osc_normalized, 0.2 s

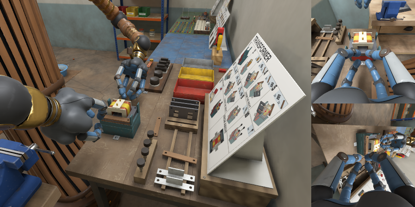R 476 -236 185, -6 70 -71, 66 56 50, 21, tips 0 -20 179, 20 0 179, 0 20 179, -20 0 179. L 453 23 119, 8 -86 -50, -67 -42 61, 27, tips 0 23 179, 23 0 179, 0 -24 179, -23 0 179. Base. Camera 788 -573 542, -27 77 -58, 95 32 0

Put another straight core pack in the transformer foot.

[-0.002, 0.003, 0.001, 0.000, 0.000, 0.000, 0.78, 0.000, 0.000, 0.000, 0.000, 0.000, 0.000, 0.000, 0.000, 0.000, 0.000, 0.000, 0.000, -0.043, 0.123, -0.017, 0.187, 0.010, -0.017, 0.60, 0.000, 0.010, -0.002, 0.009, 0.000, 0.000, 0.000, -0.010, -0.003, -0.007, 0.000, -0.003, 0.000, 0.000, 0.000]
